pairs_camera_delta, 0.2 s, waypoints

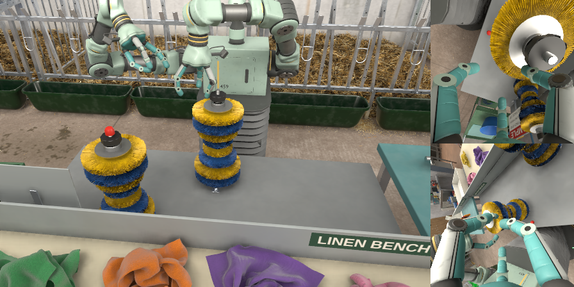R -210 -238 1035, 51 86 -4, -20 16 97, 54, tips 0 -28 147, 3 1 145, -63 37 147. L -62 -173 1063, -7 84 54, 80 37 -48, 84, tips 0 45 146, 45 -26 147, -44 -26 146. Base. Camera 807, 0 -82 -57

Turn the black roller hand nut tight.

R: position x=+7 y=-6 z=+2 rotation rx=+0.2 ry=-0.2 rz=+0.3 grip=+1 thumb thumb_x=+0 thumb_y=+0 thumb_z=+0 index index_x=+0 index_y=+1 index_z=+0 middle middle_x=+0 middle_y=+0 middle_z=+0 | L: position x=+47 y=+4 z=-10 rotation rx=+0.3 ry=-8.2 rz=-4.9 grip=+3 thumb thumb_x=+0 thumb_y=+5 thumb_z=+1 index index_x=+1 index_y=+0 index_z=-1 middle middle_x=+0 middle_y=+0 middle_z=+0 | base forward=-1 left=+0 turn_left=+0.1
